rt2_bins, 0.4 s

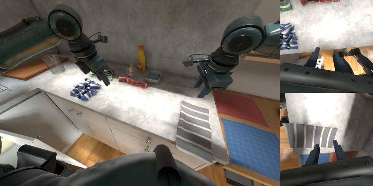R 443 -159 1113, 26 -4 -96, 95 17 25, 40. L 406 238 1132, 26 -5 -97, -49 -87 -9, 40. Base. Head 12 42. Camera 111 17 1358, 73 15 -67, 21 -98 0

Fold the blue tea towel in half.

0 128 128 128 128 128 128 162 128 128 128 128 128 128 162 139 179 132 128 128
